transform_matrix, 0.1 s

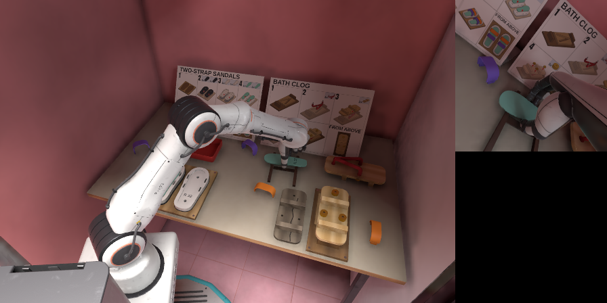R 533 -535 26, 2 0 -100, 95 -30 2, 50, tips 22 30 176, 34 103 178, 9 101 178, -14 58 84, -30 58 76. Base. Camera -343 -293 902, 73 0 -68, -3 -100 -4
matrix: 0.304 0.953 0.015 0.533 0.953 -0.304 -0.003 -0.535 0.002 0.015 -1.000 0.026; gripper: 0.050; thumb: 0.022 0.030 0.176; index: 0.034 0.103 0.178; middle: 0.009 0.101 0.178; ring: -0.014 0.058 0.084; little: -0.030 0.058 0.076
base: 0.000 0.000 0.000

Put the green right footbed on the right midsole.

matrix: 0.312 0.950 0.015 0.532 0.950 -0.312 -0.002 -0.533 0.002 0.015 -1.000 0.036; gripper: 0.036; thumb: 0.023 0.041 0.175; index: 0.033 0.097 0.177; middle: 0.009 0.096 0.177; ring: -0.015 0.059 0.081; little: -0.030 0.059 0.073
